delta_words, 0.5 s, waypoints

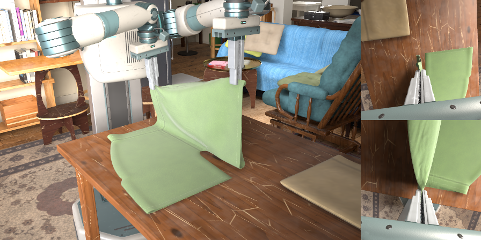R -109 396 1335, 5 99 10, -80 10 -59, 4. L 141 287 1000, 0 100 -5, -80 -3 -60, 2. Base. Camera 567, -1 37 93, 100 3 0

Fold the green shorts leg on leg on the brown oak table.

R right 0 tipaway 0 close 2 L left 1 tipaway 0 close 2 B500500500
